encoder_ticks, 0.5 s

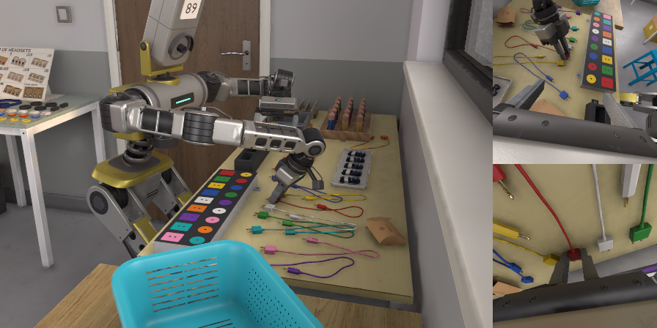R joints 92 7 -106 51 -57 100 46, 468 -58 765, -50 4 -87, -7 -100 0, 23. L joints 64 68 -50 129 -74 62 -18, 368 122 898, 19 -71 -68, -97 -26 0, 110. Torso joints 241. Base. Camera 1006 -1188 1320, -46 82 -34, 87 49 0
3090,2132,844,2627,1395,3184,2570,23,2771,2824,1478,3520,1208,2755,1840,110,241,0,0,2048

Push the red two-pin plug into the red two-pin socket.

3136,2130,858,2634,1393,3213,2560,0,2771,2824,1478,3520,1209,2755,1840,71,242,0,0,2048
